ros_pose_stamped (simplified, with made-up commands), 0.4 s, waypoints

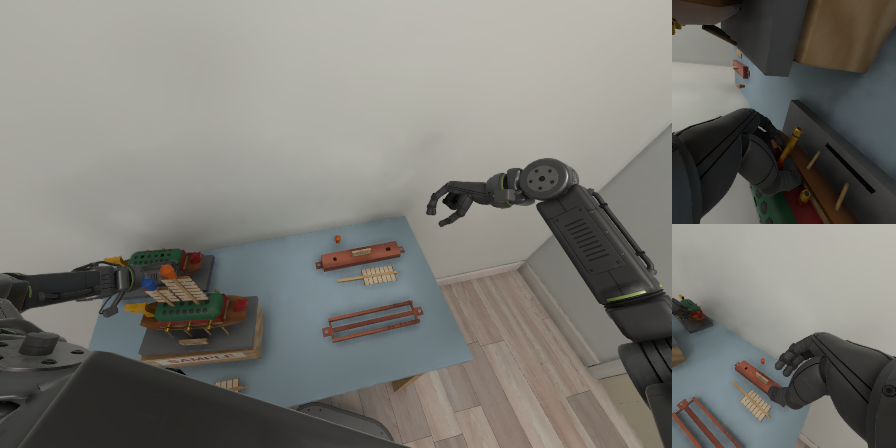R 550 -99 326, -32 38 -87, 77 64 0, 22, tips 13 22 104, 20 57 106, 5 57 105, -8 33 56, -18 33 50. L 368 570 69, 52 36 -78, -35 92 19, 10, tips 15 -23 91, 15 -55 91, 6 -37 59, -9 -34 52, -18 -33 47. Base. Head 15 52. Camera 126 21 789, 59 15 -79, 25 -97 0
right_pose: {position: {x: 0.5503, y: -0.0986, z: 0.3257}, orientation: {x: -0.411, y: -0.874, z: -0.108, w: 0.234}}
right_gripper: {position: 0.0220}
right_thumb: {thumb_x: 0.0128, thumb_y: 0.0220, thumb_z: 0.1042}
right_index: {index_x: 0.0204, index_y: 0.0568, index_z: 0.1057}
right_middle: {middle_x: 0.0048, middle_y: 0.0565, middle_z: 0.1050}
right_ring: {ring_x: -0.0082, ring_y: 0.0335, ring_z: 0.0557}
right_little: {little_x: -0.0176, little_y: 0.0325, little_z: 0.0503}
left_pose: {position: {x: 0.3681, y: 0.5698, z: 0.0691}, orientation: {x: -0.142, y: 0.933, z: 0.145, w: 0.298}}
left_gripper: {position: 0.0103}
left_thumb: {thumb_x: 0.0149, thumb_y: -0.0230, thumb_z: 0.0906}
left_index: {index_x: 0.0147, index_y: -0.0550, index_z: 0.0912}
left_middle: {middle_x: 0.0057, middle_y: -0.0367, middle_z: 0.0589}
left_ring: {ring_x: -0.0086, ring_y: -0.0342, ring_z: 0.0523}
left_little: {little_x: -0.0184, little_y: -0.0328, little_z: 0.0475}
base: {forward: 0.0000, left: 0.0000, turn_left: 0.000}
head: {pan: 0.254, tilt: 0.909}

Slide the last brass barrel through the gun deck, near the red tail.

right_pose: {position: {x: 0.5503, y: -0.0987, z: 0.3257}, orientation: {x: -0.411, y: -0.874, z: -0.109, w: 0.235}}
right_gripper: {position: 0.0219}
right_thumb: {thumb_x: 0.0126, thumb_y: 0.0222, thumb_z: 0.1042}
right_index: {index_x: 0.0203, index_y: 0.0575, index_z: 0.1057}
right_ring: {ring_x: -0.0083, ring_y: 0.0334, ring_z: 0.0556}
right_little: {little_x: -0.0178, little_y: 0.0330, little_z: 0.0498}
left_pose: {position: {x: 0.3591, y: 0.5671, z: 0.0679}, orientation: {x: -0.142, y: 0.933, z: 0.145, w: 0.298}}
left_gripper: {position: 0.0109}
left_thumb: {thumb_x: 0.0150, thumb_y: -0.0229, thumb_z: 0.0906}
left_index: {index_x: 0.0147, index_y: -0.0551, index_z: 0.0912}
left_middle: {middle_x: 0.0047, middle_y: -0.0368, middle_z: 0.0617}
left_ring: {ring_x: -0.0086, ring_y: -0.0342, ring_z: 0.0550}
left_little: {little_x: -0.0174, little_y: -0.0329, little_z: 0.0494}
base: {forward: 0.0000, left: -0.0001, turn_left: 0.000}
